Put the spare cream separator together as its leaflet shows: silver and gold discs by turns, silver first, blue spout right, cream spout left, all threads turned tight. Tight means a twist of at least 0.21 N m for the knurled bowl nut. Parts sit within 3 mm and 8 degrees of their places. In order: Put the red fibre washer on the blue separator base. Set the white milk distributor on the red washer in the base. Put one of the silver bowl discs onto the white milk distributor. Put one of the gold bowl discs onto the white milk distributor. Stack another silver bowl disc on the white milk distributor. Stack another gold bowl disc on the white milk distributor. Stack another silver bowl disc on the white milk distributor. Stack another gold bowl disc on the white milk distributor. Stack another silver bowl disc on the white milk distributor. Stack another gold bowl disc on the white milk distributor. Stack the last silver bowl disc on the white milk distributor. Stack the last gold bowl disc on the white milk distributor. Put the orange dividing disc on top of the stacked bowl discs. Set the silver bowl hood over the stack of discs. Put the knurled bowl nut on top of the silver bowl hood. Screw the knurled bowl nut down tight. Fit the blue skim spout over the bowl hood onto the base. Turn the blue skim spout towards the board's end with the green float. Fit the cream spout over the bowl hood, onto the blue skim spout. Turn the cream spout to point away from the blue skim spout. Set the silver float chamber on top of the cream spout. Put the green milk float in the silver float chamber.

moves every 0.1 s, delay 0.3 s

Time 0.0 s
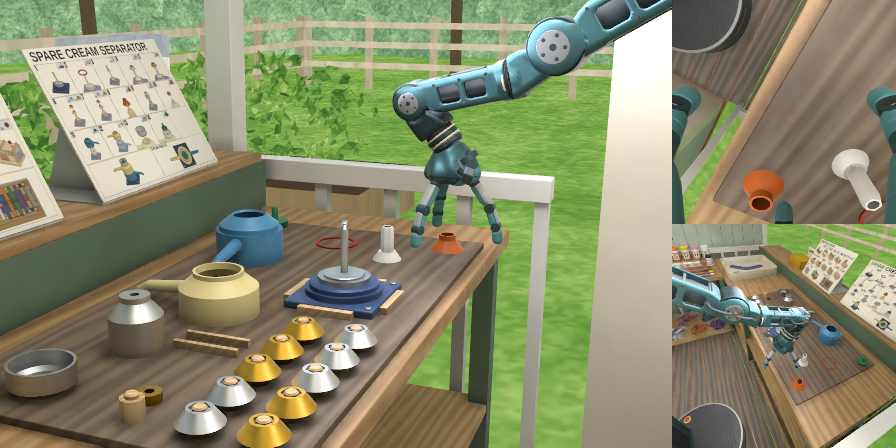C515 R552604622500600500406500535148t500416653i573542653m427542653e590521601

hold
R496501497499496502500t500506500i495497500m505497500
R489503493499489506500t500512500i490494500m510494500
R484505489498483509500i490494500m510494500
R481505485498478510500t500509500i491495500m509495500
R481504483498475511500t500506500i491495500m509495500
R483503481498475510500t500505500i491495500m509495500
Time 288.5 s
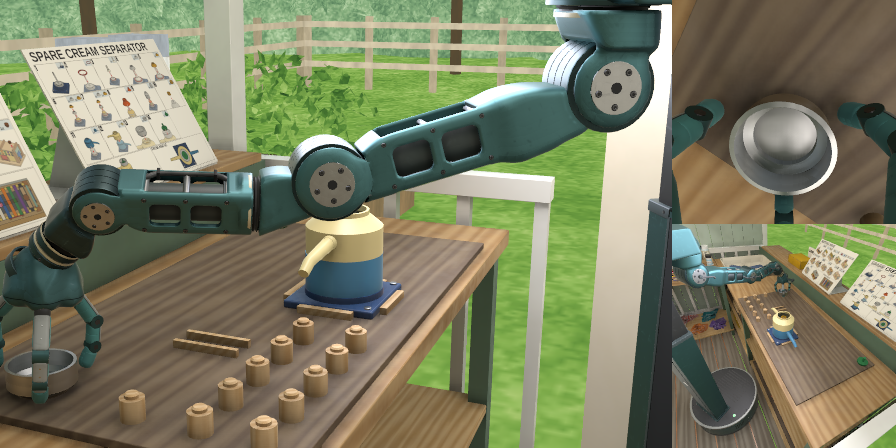C515 R410614498489599503596512475106t500435653i552530653m448530653e499554501

Ri496498500m504498500
Rt500503500i496498500m504498500
Rt500503500i496498500m504498500
Rt500503500i496498500m504498500
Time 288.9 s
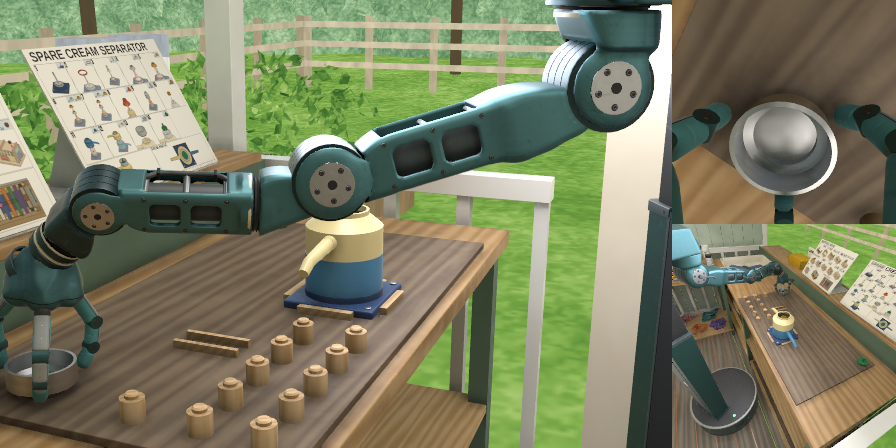C515 R410614498489599503596512475096t500442653i548528653m452528653e499554501

Rt500504500i496498500m504498500
Rt500504500i496498500m504497500
Rt500505500i500500499m500500499
Rt500505500
Rt500502499i496498499m504498499
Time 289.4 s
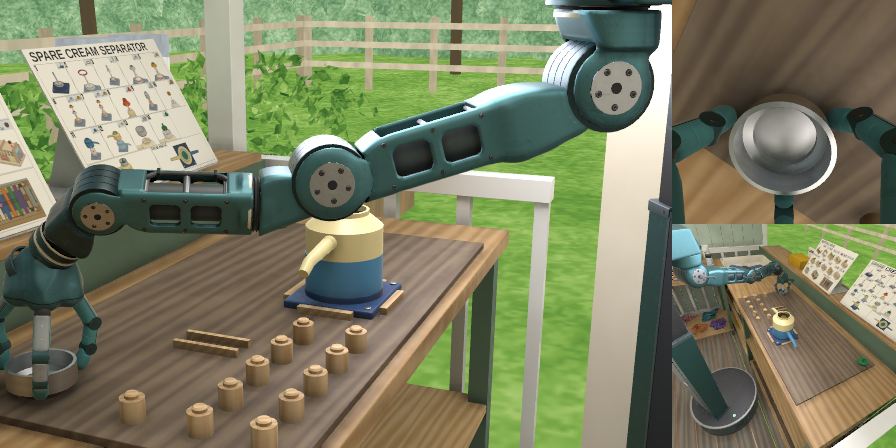C515 R410614498489599503596512475085t500447653i543525653m457525653e499554501

Rt500504499i491495499m509495499
Ri490495499m510495499
R500498500
R500495500i492496499
R500495500i492496499m508496499
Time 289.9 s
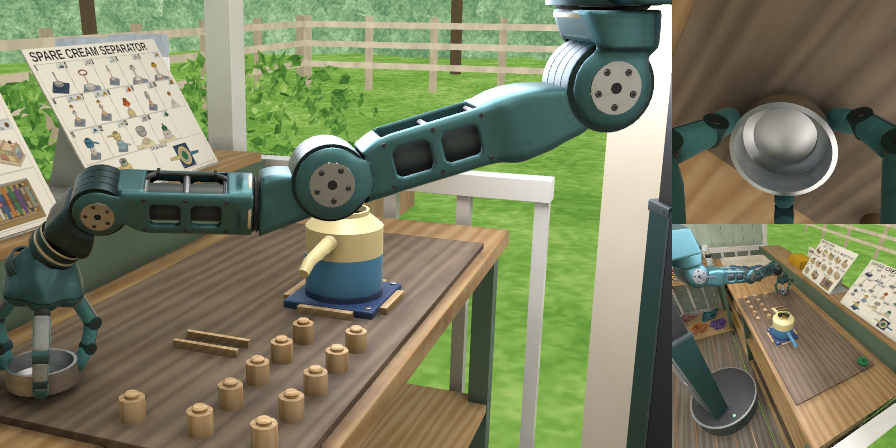C515 R410614498489599503596512475082t500450652i542524652m458524652e499554501

Ri492496499m508496499
R500499500i491496499m509496499
hold
hold
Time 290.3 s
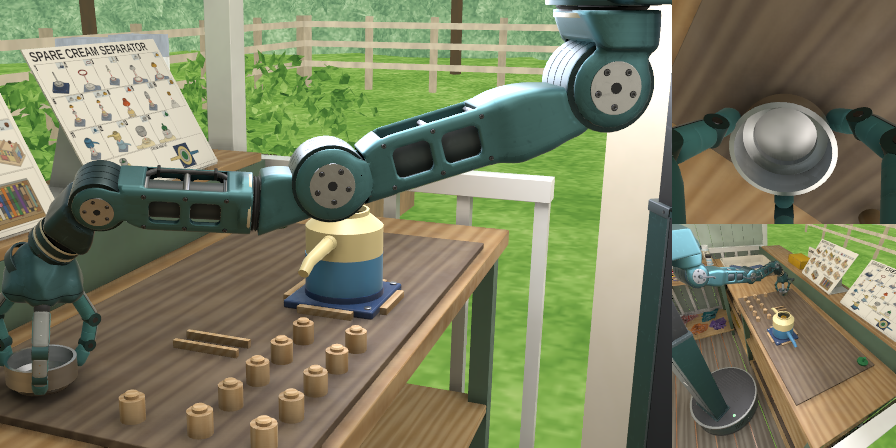C515 R410613498489599503596512476081t500450652i542524652m458524652e499554501

Ri492496499m508496499
R500499500
R500495500i491497499m509497499e500497500
R500488500i491497499m509497499e501490500
R500481500i491497499m509497499e501484500
R500476500i491497499m509497499e501483500
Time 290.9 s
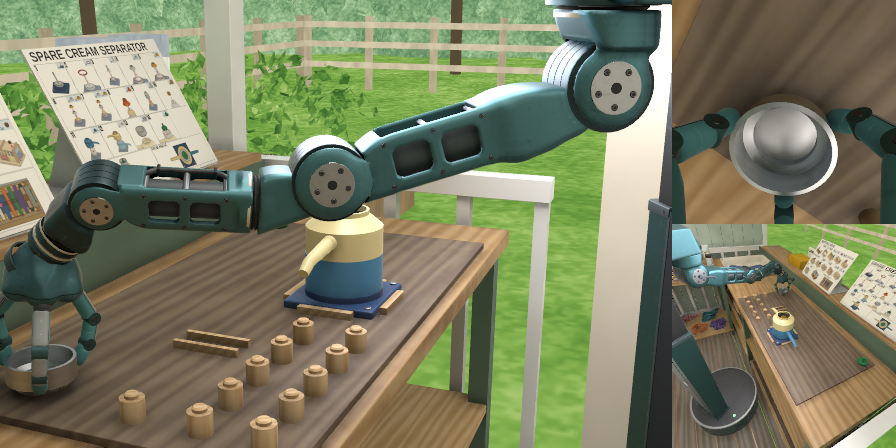C515 R410613498489599503596512475081t500450652i542524652m458524652e499554501

R501479500i491497499m509497499e501485500
R501482500i491497499m509497499e501484500
R500483500i491497499m509497499e500482500
R500483500i491497499m509497499e500482500
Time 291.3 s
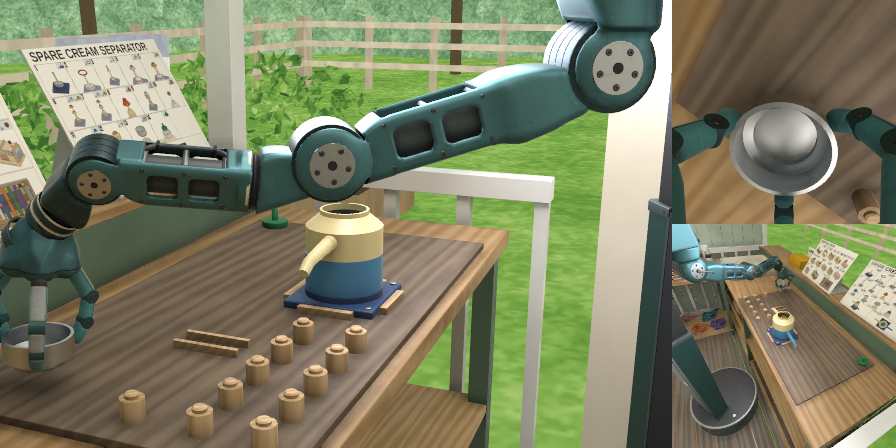C515 R410604498488599503596512475081t500450652i542524652m458524652e499548501

R500483500i491497499m509497499e500482500
R500482500i491497499m509497499e500483500
R500483500i491497499m509497499e500484500
R500485500i491497499m509497499e501484500
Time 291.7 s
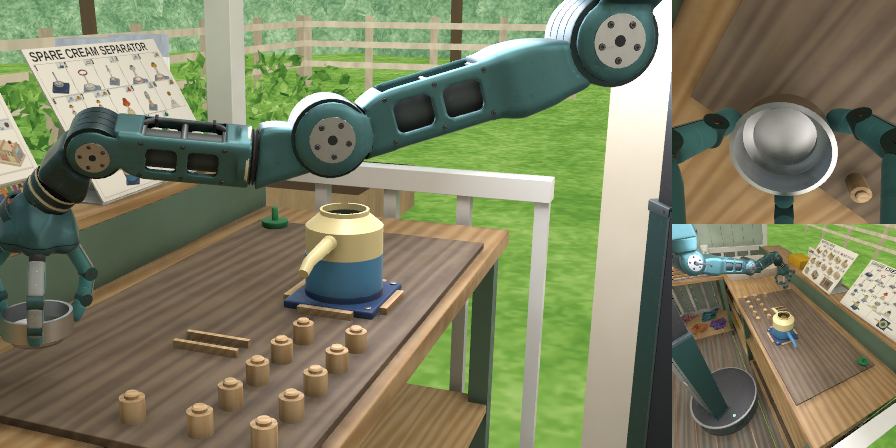C515 R410597498489599503596512475081t500450652i542524652m458524652e499541501

R500485500i491497499m509497499e501483500
R500489500i491497499m509497499e500482500
R501495500i491497499m509497499e500489500
Ri491497499m509497499
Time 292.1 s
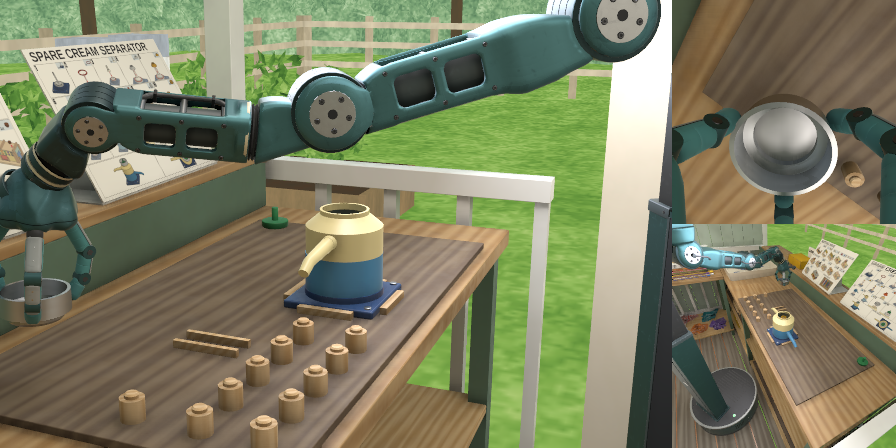C515 R410590498488599503596512476081t500450652i542524652m458524652e499534501

R500500500i491497499m509497499
Ri491498499m509497499
Ri491498499m509497499
R502499502i491498499m509498499
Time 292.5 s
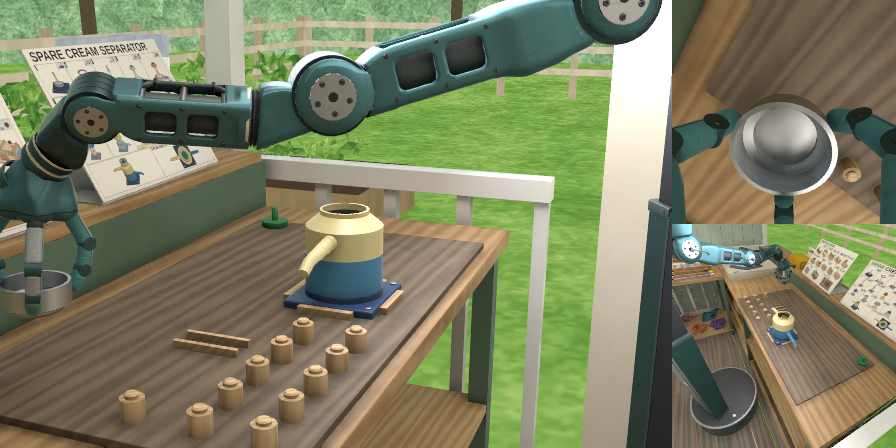C515 R410588498489599503596512476081t500450652i542524652m458524652e499529501

R510497508500502500500i491498499m509498499
R517496514500503500500i491498499m509498499
R525494521500504500500i491498499m509498499
R533492528500505500500i491498499m510498499
R539491532500506500500i491498499m510498499
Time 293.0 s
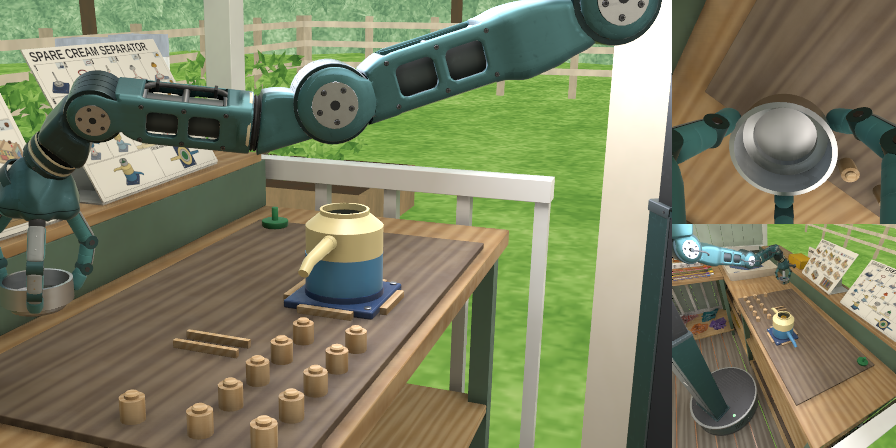C515 R412587500488599503596512474081t500450652i542524652m458524652e501534502

R540490533500507500500i491498499m509498499
R540490534500507499500i491498499m509498499
R540491534500507499500i490498499m510498499
R540491534500508499500i490498499m510498499
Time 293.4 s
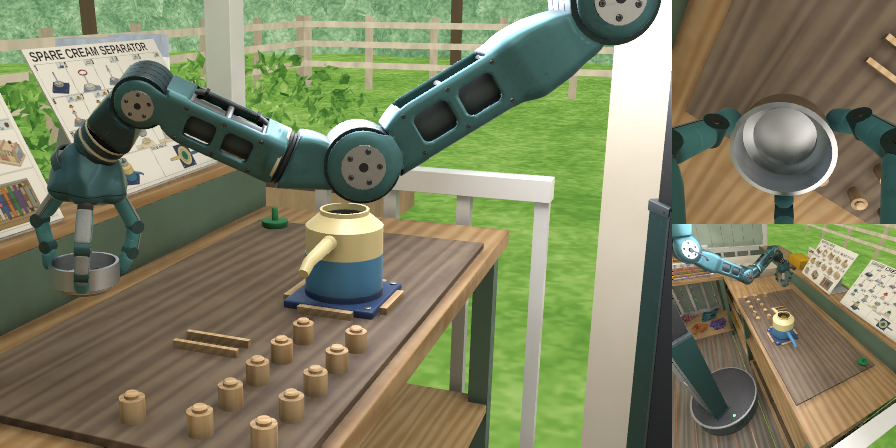C515 R425584511488599504594513468081t500450652i542524652m458524652e510552507

R539491533500509499500i491498499m510498499
R539491534500509499500i491498499m509498499
R540492534501509499500i491498499m509498499
R540492534501510499500i490498499m510498499
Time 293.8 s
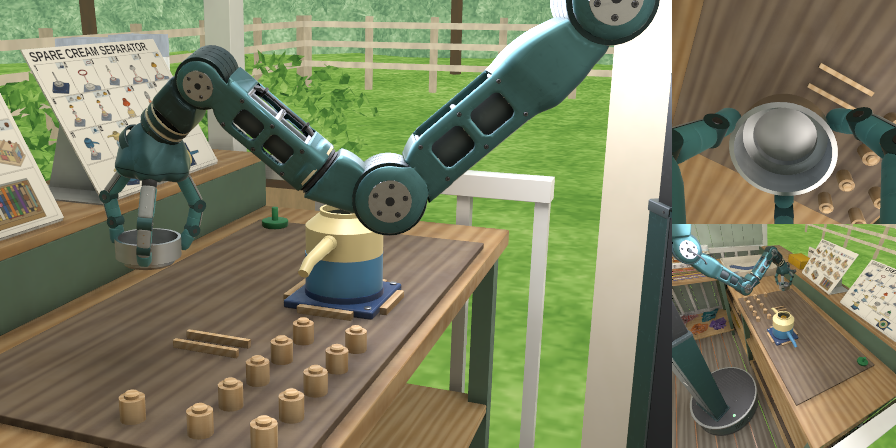C515 R442580526488599505590512457081t500450652i542524652m458524652e519562514

R540492534500511499500i490498499m510498499
R539492534500511500500i490498499m510498499
R539492534500512500500i491498499m510498499
R539492534500512499500i491498499m510498499
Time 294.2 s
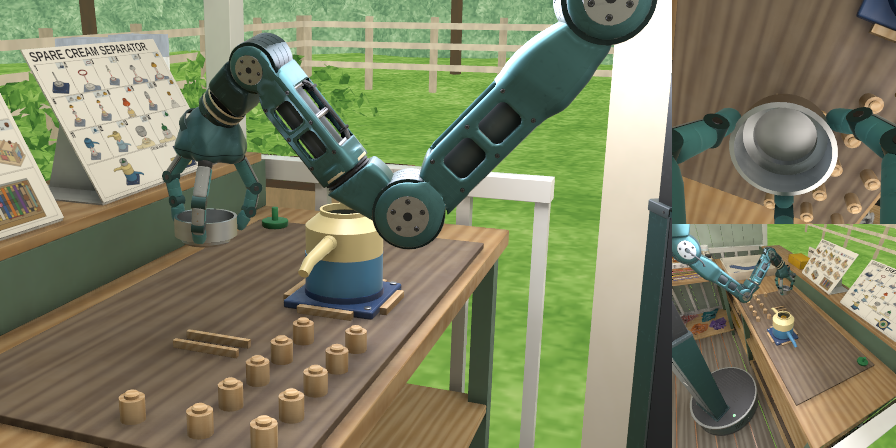C515 R459577541489599507583512446081t500450652i542524652m458524652e526568520

R540493534500513499500i491498499m510498499
R540494534500513499500i490498499m510498499
R539495533501513499500i490498499m510498499
R539496533501514499500i491498499m510498499
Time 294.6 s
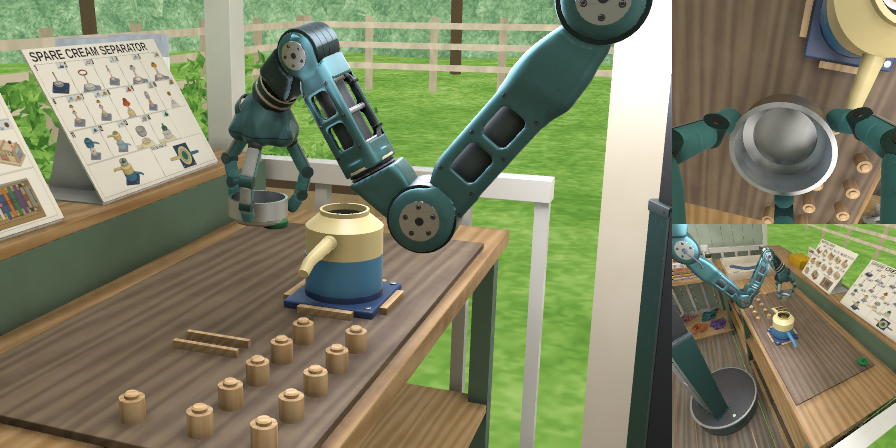C515 R476574556490599508572512432081t500450652i542524652m458524652e532571527

R539497533500515499500i491498499m509498499
R535500529500513500500i491498499m510498499
R527505523500510500500i490498499m510498499
R517506514500506499500i490498499m510498499
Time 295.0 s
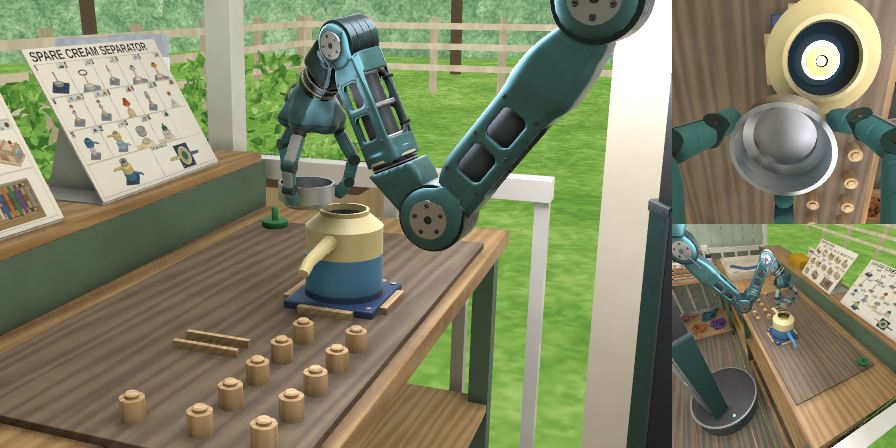C515 R493572571492599510557512419081t500450652i542524652m458524652e537573535

R507503505i490498499m510498499
Ri491498499m509498499
R499499500501500500500i491498499m509498499
Ri490498499m510498499
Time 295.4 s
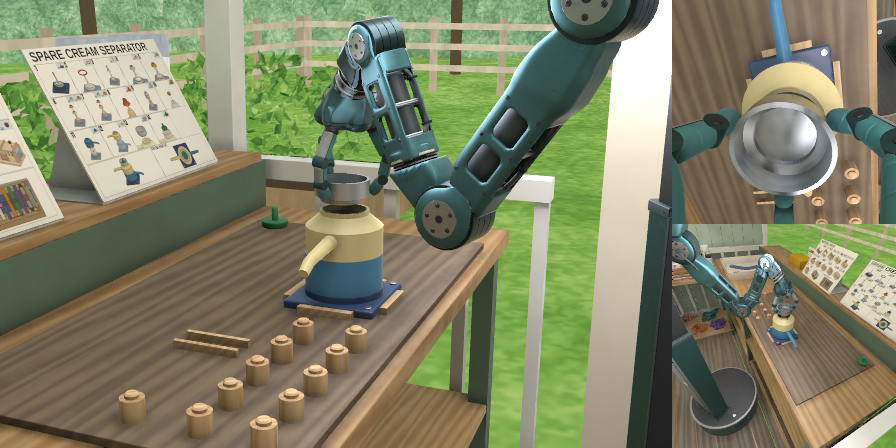C515 R505573581494599510544512411081t500450652i542524652m458524652e543574540

Ri490498499m510498499
Ri490498499m510498499
R500500499i491498499m509498499
R500503499i491498499m509498499
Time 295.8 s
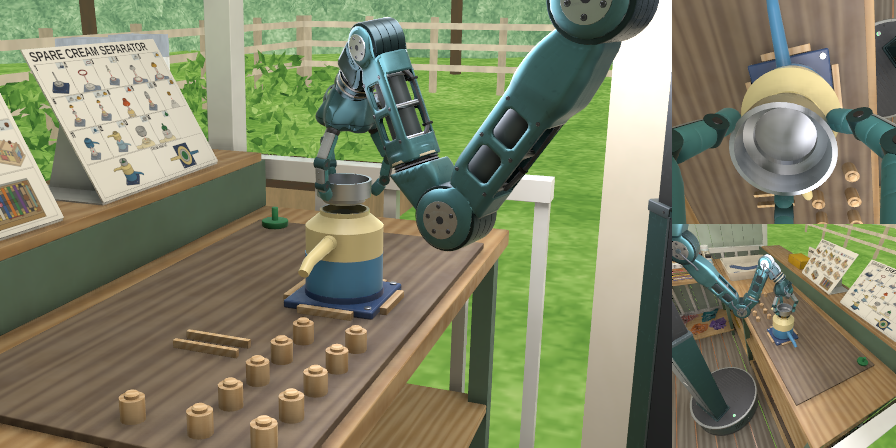C515 R505573582495599511544512411081t500450652i542524652m458524652e543575539

R500507499499500499500i490498499m510498499
R501509500i490498499m510498499
R501508500i490498499m510498499
R500508500i491498499m509498499
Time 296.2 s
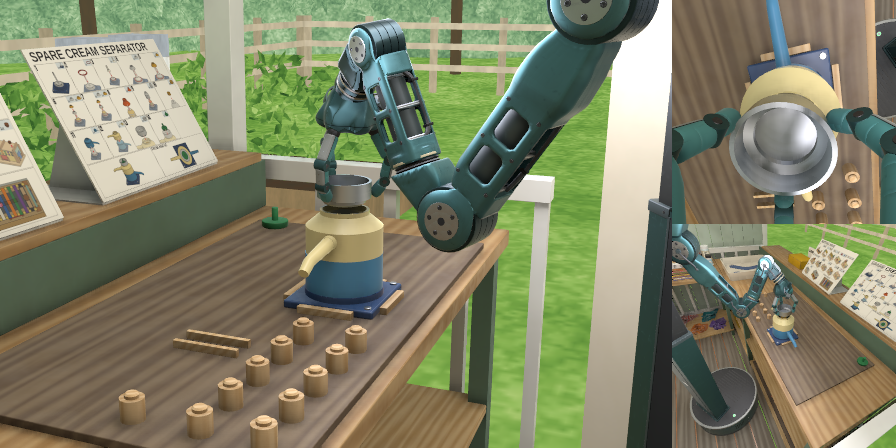C515 R505574582495599511544512411081t500450652i542524652m458524652e543575539

R500508500i491498499m509498499
R500505499i490498499m510498499
Ri490498499m510498499
Ri491498499m510498499
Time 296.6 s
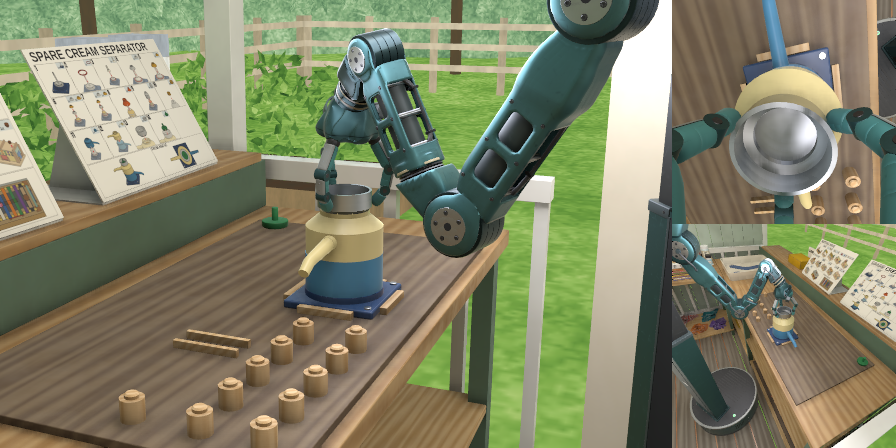C515 R505578582495599510544511411081t500450652i542524652m458524652e546576538

Ri491498499m509498499
Rt500502500i493499500m507499500
Rt500501500i498500500m502500500
Rt500499500i501500500m499500500
Rt500499500i501501500m499501500
Rt500498500i502501500m498501500
Rt500497500i502501500m498501500
Rt500494500i505503500m495503500
Rt500494500i506504500m494504500
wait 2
